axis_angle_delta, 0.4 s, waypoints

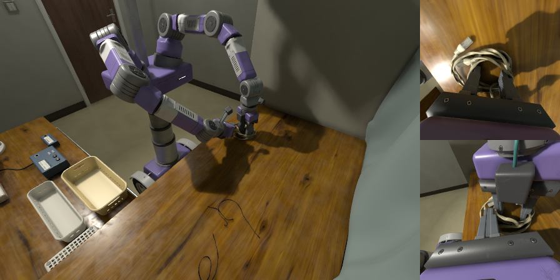R 526 34 35, 2 90 -43, 100 -3 0, 0. L 577 53 13, 0 0 -100, 91 -42 0, 42. Camera 867 -599 579, -45 59 -66, 80 61 0

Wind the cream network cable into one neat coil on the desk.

right position: 0.2 -0.1 0.0; rotation: -0.98 -0.19 0.03 0.4
left position: -0.1 0.1 -0.1; rotation: 0.03 0.12 -0.99 1.2; gripper: 4.3
